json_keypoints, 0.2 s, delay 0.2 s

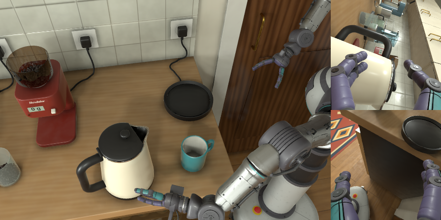R 260 16 1021, 25 79 -56, 97 -17 19, 83, tips 0 -50 96, 8 49 97, -8 49 97. L 335 618 1074, 94 34 -2, -5 20 98, 44, tips 0 28 96, 8 -27 97, -8 -27 97. Camera 114 828 1768, 36 -51 -78, -82 -57 0
{"right": {"points": [230.4, -79.0, 1088.7, 210.3, 24.3, 1011.3, 310.1, 6.8, 1030.8], "thumb": [0.0, -49.8, 96.1], "index": [7.6, 49.0, 96.9], "middle": [-7.6, 49.0, 96.9]}, "left": {"points": [222.6, 576.7, 1076.1, 333.7, 623.9, 1105.0, 337.0, 611.3, 1042.7], "thumb": [0.0, 27.7, 96.4], "index": [7.6, -27.2, 96.6], "middle": [-7.6, -27.2, 96.6]}}

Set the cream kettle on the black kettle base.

{"right": {"points": [230.9, -78.6, 1076.4, 210.9, 24.7, 999.0, 310.7, 7.2, 1018.5]}, "left": {"points": [222.8, 576.8, 1064.7, 333.9, 624.1, 1093.7, 337.2, 611.5, 1031.3], "index": [7.6, -27.7, 96.7], "middle": [-7.6, -27.7, 96.7]}}
